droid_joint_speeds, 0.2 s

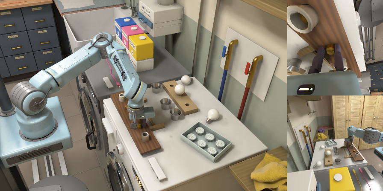R joints -24 75 -87 118 49 95 164, 455 -201 46, -1 -1 -100, -96 27 1, 28. Torso joints 521. Base. Camera 134 -1005 883, 32 72 -61, 91 -41 0

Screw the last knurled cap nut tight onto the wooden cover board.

[0.00, -0.09, 0.00, 0.03, -0.05, -0.06, -0.19, 0.52, 0.000, 0.000, 0.000, 0.00]
